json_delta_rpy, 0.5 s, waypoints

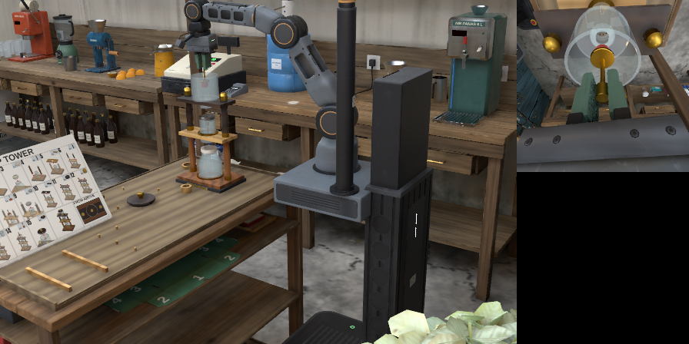R 546 75 448, 1 -8 -100, 99 13 0, 15. Base. Camera -890 1695 833, 56 -75 -34, -81 -59 -4

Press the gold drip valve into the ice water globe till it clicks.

{"arm": {"position": {"x": 0.1, "y": 0.2, "z": -39.4}, "grip": 0.00}}
